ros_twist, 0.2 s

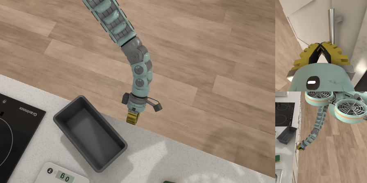R 260 439 819, 46 48 -74, 52 53 67, 0. Camera 325 708 1775, -13 -36 -92, -92 40 -3

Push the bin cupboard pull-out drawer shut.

twist: {linear: {x: 0.016, y: 0.016, z: -0.001}, angular: {x: 0.00, y: 0.00, z: 0.00}}
gripper: {position: 0.000}
